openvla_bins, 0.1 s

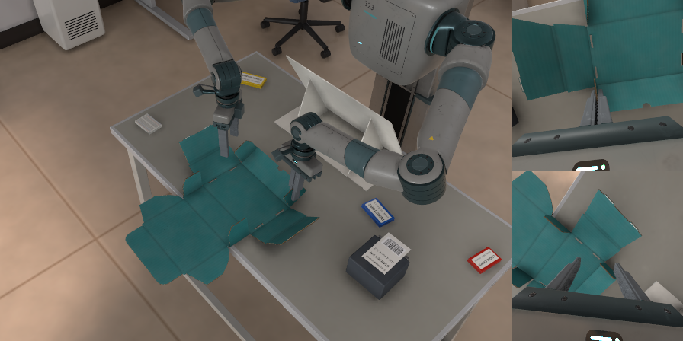R -81 -86 1643, 0 66 75, 29 -72 64, 81. L 113 72 1593, -8 71 70, -63 -58 52, 2. Base. Camera 1285, 1 -67 -75

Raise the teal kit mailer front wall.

128 129 128 128 134 135 162 126 129 127 135 135 122 0 128 128 128
